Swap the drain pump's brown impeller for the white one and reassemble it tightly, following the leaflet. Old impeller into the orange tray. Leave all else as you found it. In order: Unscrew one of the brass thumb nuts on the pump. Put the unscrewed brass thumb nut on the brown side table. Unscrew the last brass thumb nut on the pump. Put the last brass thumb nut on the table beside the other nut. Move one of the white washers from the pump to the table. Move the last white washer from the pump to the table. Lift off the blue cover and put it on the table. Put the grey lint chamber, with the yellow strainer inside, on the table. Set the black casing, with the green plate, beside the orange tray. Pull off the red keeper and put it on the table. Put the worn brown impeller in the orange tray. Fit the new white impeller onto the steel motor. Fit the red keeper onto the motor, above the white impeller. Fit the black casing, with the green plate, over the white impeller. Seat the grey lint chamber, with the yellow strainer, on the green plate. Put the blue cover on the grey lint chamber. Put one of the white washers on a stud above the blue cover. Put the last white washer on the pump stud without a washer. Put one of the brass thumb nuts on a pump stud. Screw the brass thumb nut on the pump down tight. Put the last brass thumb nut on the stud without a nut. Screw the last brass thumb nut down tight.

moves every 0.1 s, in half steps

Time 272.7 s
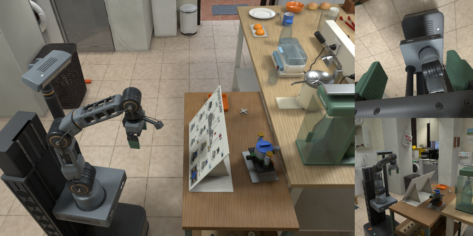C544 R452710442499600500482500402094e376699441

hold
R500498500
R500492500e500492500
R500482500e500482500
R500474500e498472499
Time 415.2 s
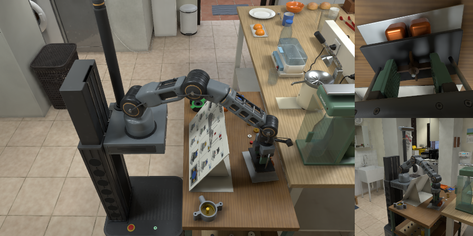C544 R583756449500600500511500401049e511667472

R500500500500500500490
R500500500500500500490
R500500500500500500490
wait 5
R500474500
R500448500
R499432502
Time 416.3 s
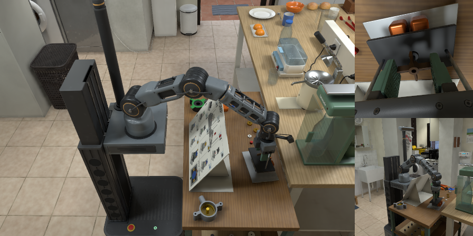C544 R583751449500600500511500401049e509665472

R500432500
R500430500
R498430499
R500430500
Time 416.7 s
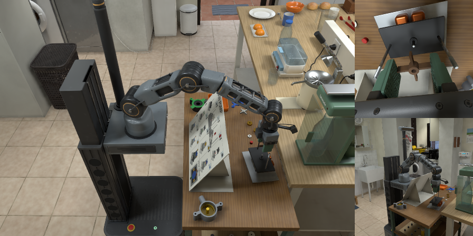C544 R583734449500600500511500401049e506659473

R499432502
R501438510500502500500
R502452523
R509482553502502501500
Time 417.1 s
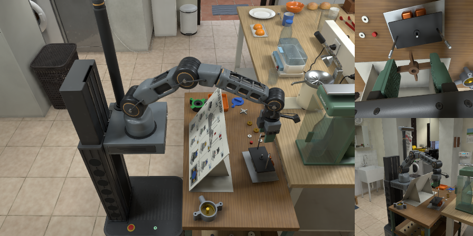C544 R584723453501600500510500400049e503655475

R518508584
R521524610500502500500
R523530623500504500500
R523530625
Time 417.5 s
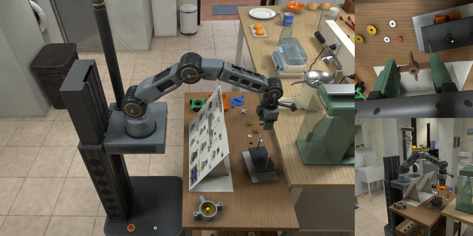C544 R588728476500600500508500400049e506656484

R523530625
R519530625501502498500
R512532628501504498500
R499532627
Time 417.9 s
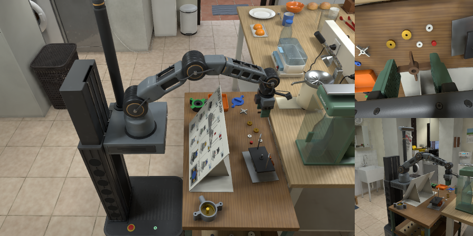C544 R592734503500600500506500400049e510660496

R479534624502502501500
R457532617502504501500
R439530608
R423530601500502500500
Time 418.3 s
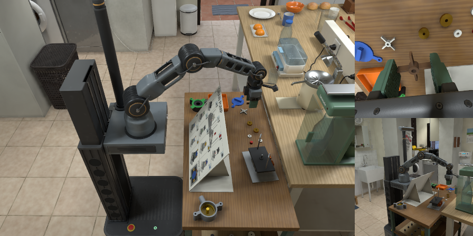C544 R582741527500600500504500400049e507658507

R414530592500502500500
R410530588502504501500
R407530586502504501500
R404530586
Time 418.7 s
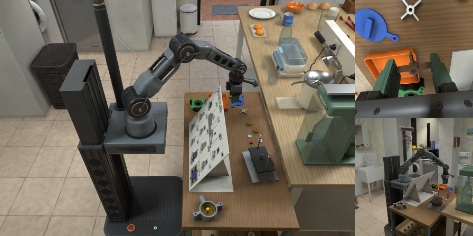C544 R562748546500600500501500400049e498652515

R408530584500502500500
R422530572
R440534555502502501500
R465542533
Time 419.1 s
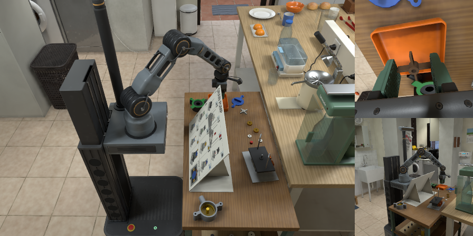C544 R547755560500600500500500400049e492650523

R485548512
R499532502
hold
R500500500
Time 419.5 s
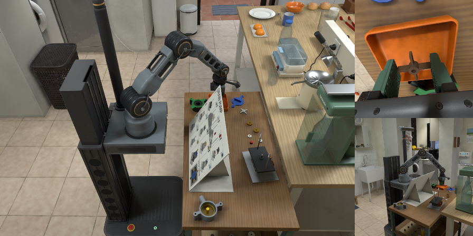C544 R546760561500600500500500400049e494653526

hold
R500504500
R501518498
R501536498
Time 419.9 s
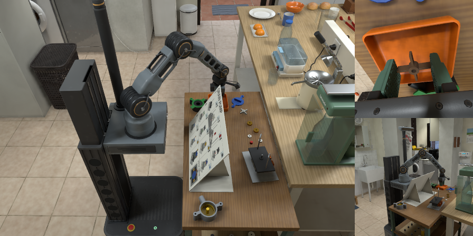C544 R546763561500600500500500400049e494654526

R502542501
R502536501
R500528500
R500520500
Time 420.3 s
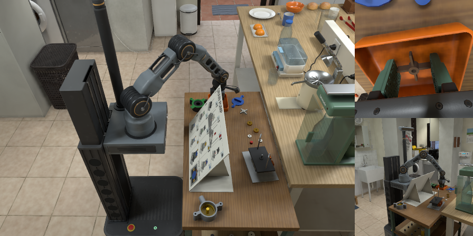C544 R546770561500600500500500400049e497658528

R498510499
R498504499
hold
hold
R500500500500500500500
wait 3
R500500500500500500513
hold
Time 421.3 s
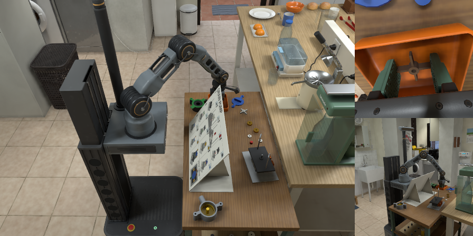C544 R546770561501600500500500400049e498658528

hold
hold
hold
hold
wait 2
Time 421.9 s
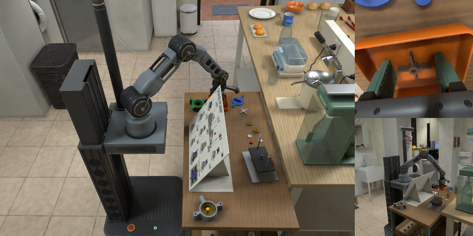C544 R546771561501600500500500400062e498658528

R500480500
R498460499
R498444499
R502442497
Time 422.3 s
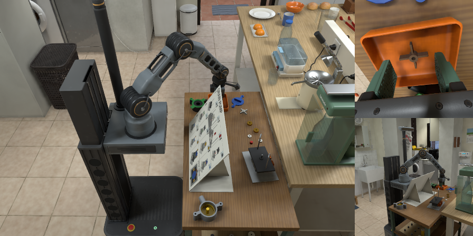C544 R546762561501600500500500400062e495654526

R517454492501494503500
R534472483499488502500
R561494470500484500500
R583508458500480500500
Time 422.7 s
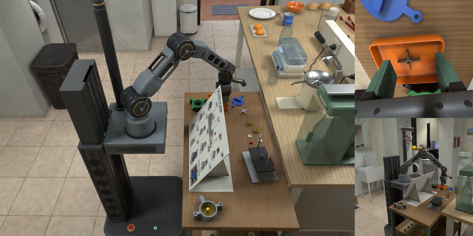C544 R553757557500600500507500400062e496654523

R597516450500478500500
R600516449500478500500
R590516455498480499500
R577518461498482499500
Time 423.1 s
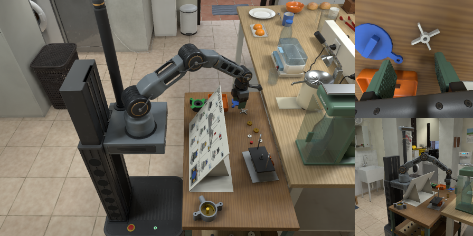C544 R575761546499600500524500403062e507665519

R548528476501486498500
R524534489501490498500
R507522497
R503508499
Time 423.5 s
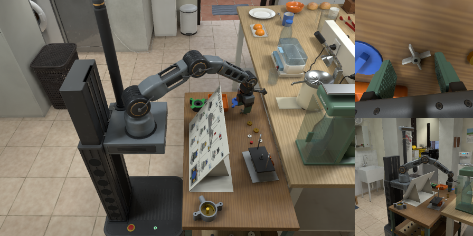C544 R580766543500600500530500405062e512672518

R500500500
hold
R500500500500496500500
R501508498500480500500
R500516496500464500500
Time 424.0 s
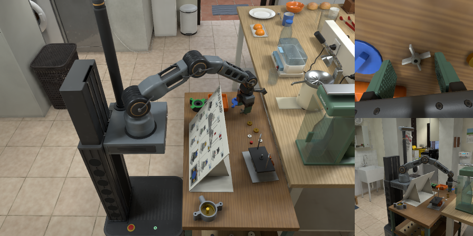C544 R580766543500600500536500407062e512673518

R500526496500470500500
R499528497500484500460
R500520500500494500460
R500508500500498500460
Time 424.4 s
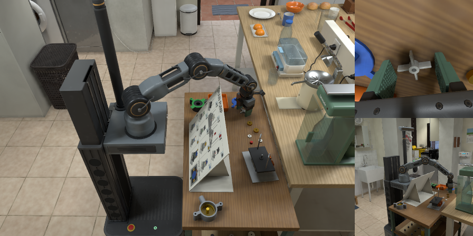C544 R580772543500600500550500413062e513676518

hold
hold
R500498500500500500460
R500498500500500500490
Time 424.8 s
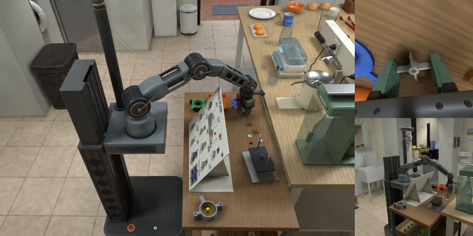C544 R580772543500600500550500413049e513676518

R500500500500500500490
R500500500500500500490
hold
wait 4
R499476494500502500500
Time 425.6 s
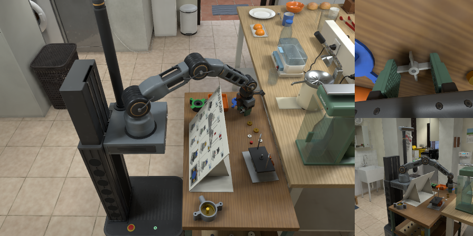C544 R580771543500600500550500413049e513676518

R499452483500504500500
R501438453500508500500
R502438426500510500500
R504434406500512500500
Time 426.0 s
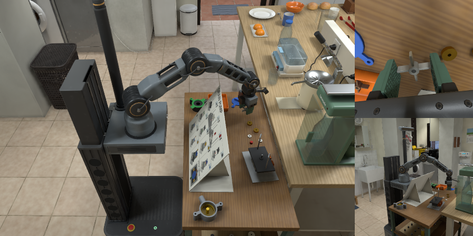C544 R581758531500600501544500410049e510666512

R502432398499514502500
R504432396499514502500
R504432396497512501500
R502432395498512499500
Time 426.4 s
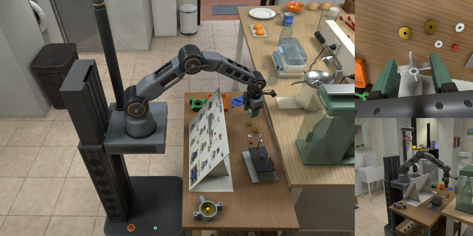C544 R581744510500600500536500407049e506656501

R502432395500514500500
R503434393499514502500
R504440392499512502500
R503448389500512500500
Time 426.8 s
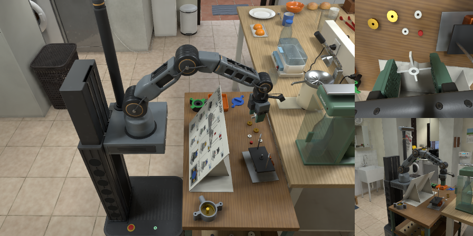C544 R582731487500600500526500404049e502651491

R505456383500514500500
R504470380500514500500
R504484380497514501500
R503494386497514501500
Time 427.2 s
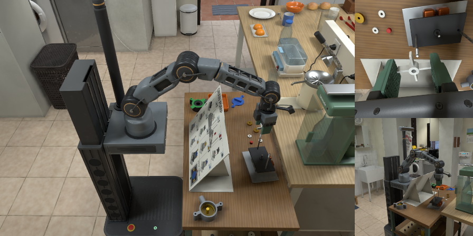C544 R583725462500600500516500401049e502652481

R502504402500512500500
R504518434500508500500
R502530466498506499500
R502524489
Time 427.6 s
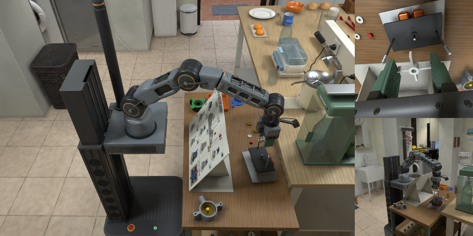C544 R583729450500600500510500401049e504657474

R499508497
hold
hold
R502522501
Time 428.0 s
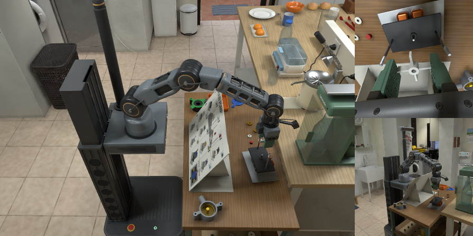C544 R583730449500600500510500401049e504657474

R502544501
R500564500
R500566500
R500560500
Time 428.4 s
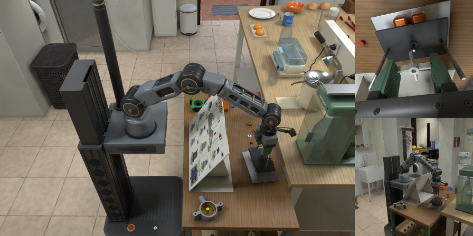C544 R583743449500600500510500401049e507661473

R500548500
R500528500
hold
hold
hold
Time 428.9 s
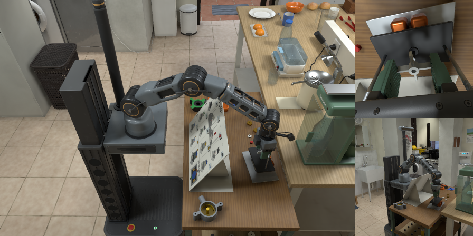C544 R583748449500600500510500401049e508663472

R500502500
R500506500
R500510500
R500510500
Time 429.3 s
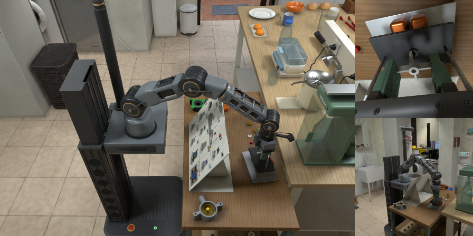C544 R583749449500600500510500401049e509664472

R500510500
R500510500
R500512500
R500510500
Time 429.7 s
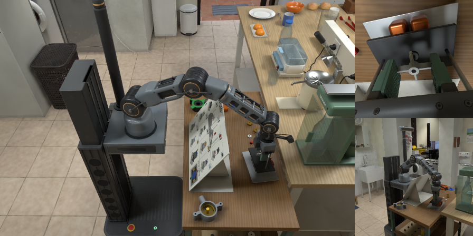C544 R583751449500600500510500401049e509665472

R500510500
R500510500
R500512500
R500510500
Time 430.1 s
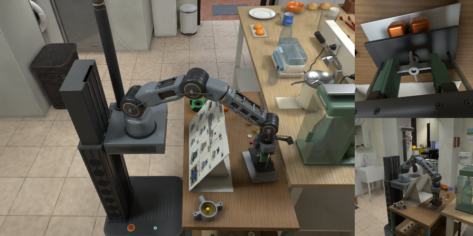C544 R583754449500600500510500401049e510666472

R500510500
R500510500
R500512500
R500510500
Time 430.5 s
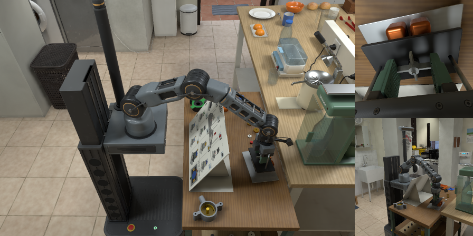C544 R583756449500600500510500401049e510667472

R500508500
hold
hold
R500502500500500500513
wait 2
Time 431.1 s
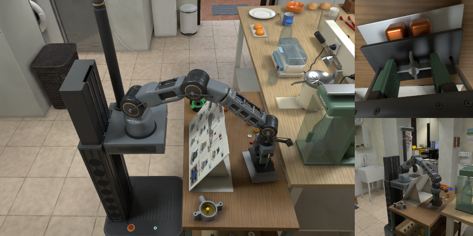C544 R583756449500600500510500401049e511667472

hold
hold
hold
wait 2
R500478500
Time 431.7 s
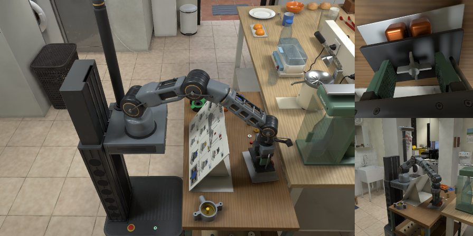C544 R583757449500600500510500401062e511667472

R500454500
R500438500
R499438502
R500436500
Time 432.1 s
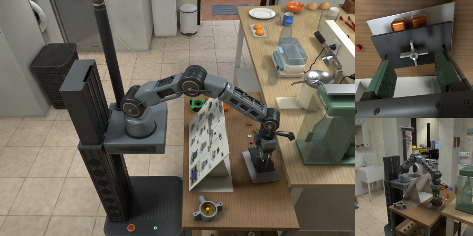C544 R583745449501600500510500401062e508662473

R500436500
R498436499
R499438502502500501465
R499444506502506501500
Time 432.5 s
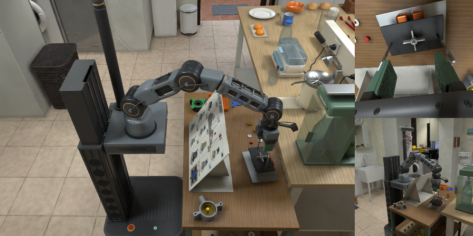C544 R583732450500600500510500401062e505657474

R499458513500516500500
R498486529500538500500
R495512549500560500500
R495530568502582501500
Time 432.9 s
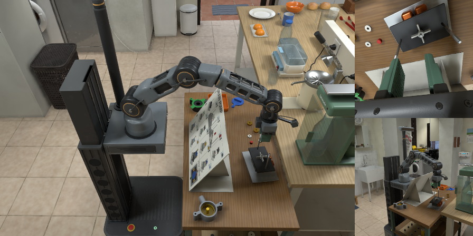C544 R583728456500600500484500401030e503654477

R494540581502598501500
R494548588502608501500
R494554588500608500500
R493572587503602499500
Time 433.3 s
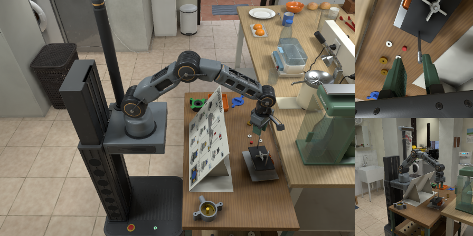C544 R581736472500600499421499439027e504653484

R497596581503590499500
R496602552503564499500
R497600527501536498500
R500586512501516498500
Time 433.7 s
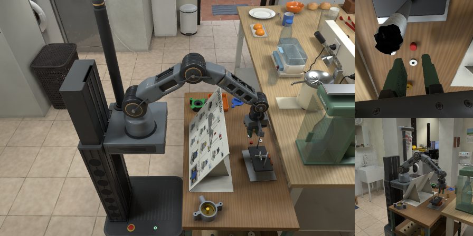C544 R580755484499600500402499481027e510660489

R502564504
R500534500
hold
hold
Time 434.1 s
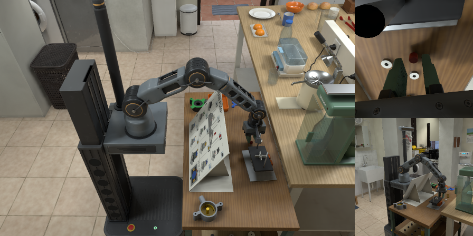C544 R580766485500600500401500485027e512665489

hold
R501512498
R501524498
R501530498
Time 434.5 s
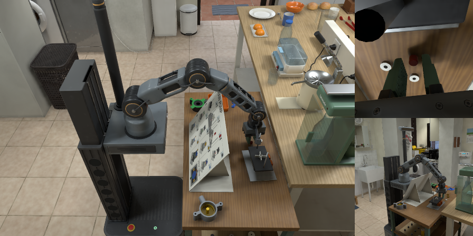C544 R580768485500600500401500485027e513666489

R500524500
R500514500
hold
hold
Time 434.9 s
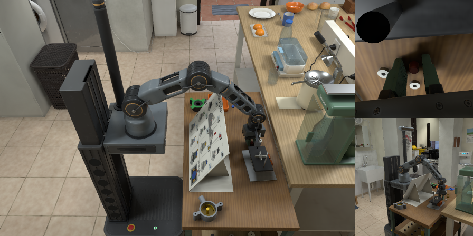C544 R580772485500600500401500485027e514668489

R500500500500502500473
hold
R500500500500500500500
hold
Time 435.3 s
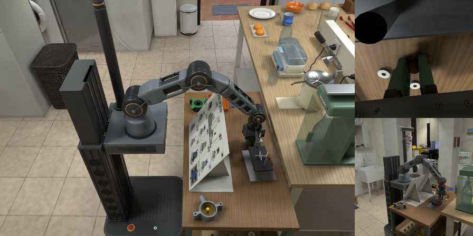C544 R580772485500600500401500485015e514668489

hold
hold
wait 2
R500478500500498500500
R500454500500494500500
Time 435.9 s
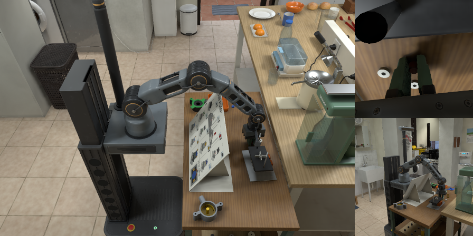C544 R580770485500600500401500485014e514667489

R500424500500476500500
R497406501500456500500
R498392499500444500500
R499386497499438502500
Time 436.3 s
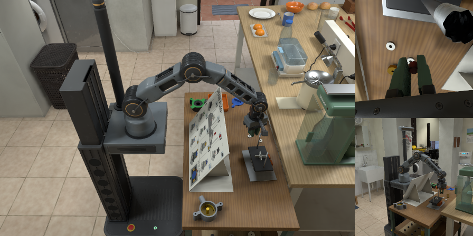C544 R580752485501600500409501459014e507657489

R502386485499432502500
R501394468499428502500
R505412439499426502500
R507436413499426502500
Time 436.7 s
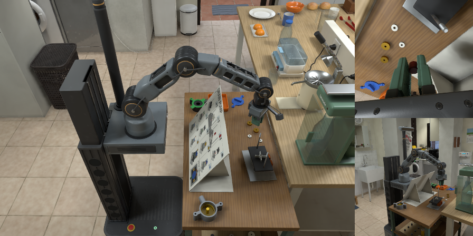C544 R581730478500600500441500419014e501650486

R509462395500428500500
R509482390500434500500
R508496401498440499500
R508508420498448499500
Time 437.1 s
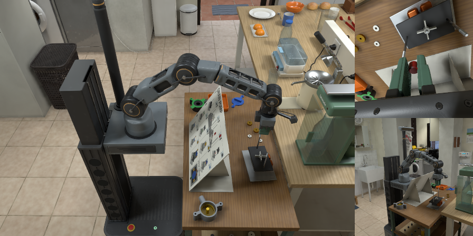C544 R582724459500600501482501402014e503653477

R505522451497458501500
R503534476497468501500
R501528491498482499500
hold
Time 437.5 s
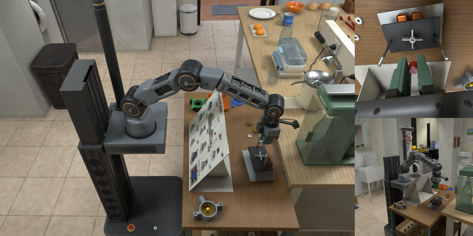C544 R583730449500600500510500401014e505657474

hold
hold
R499516506500506500500
R495534508500510500500
